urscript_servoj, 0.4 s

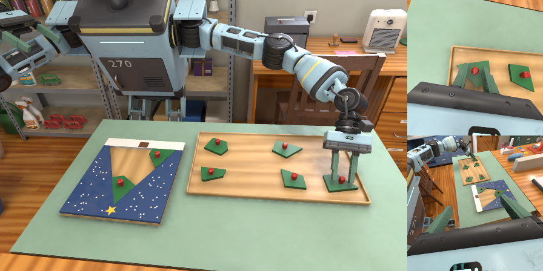R joints 94 40 -18 121 -73 88 -10, 412 -129 343, 15 85 -51, 99 -10 13, 110. L joints 104 72 -88 41 -49 50 -57, 573 727 32, 68 -10 -73, -14 -99 0, 32. Torso joints 395. Base. Camera 1134 441 593, -78 -13 -61, -13 99 -4
servoj([1.6401, 0.6903, -0.3139, 2.1156, -1.2741, 1.5274, -0.1707]) # right
rq_move(0) # right
servoj([1.8093, 1.2629, -1.5290, 0.7105, -0.8538, 0.8708, -0.9870]) # left
rq_move(182) # left
set_torso([0.395])
set_base([0.000, 0.000, 0.0000])

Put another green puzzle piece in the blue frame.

servoj([1.8071, 1.2567, -1.5242, 0.6955, -0.8473, 0.8825, -1.0038]) # left
rq_move(255) # left
set_base([0.000, 0.000, -0.0003])
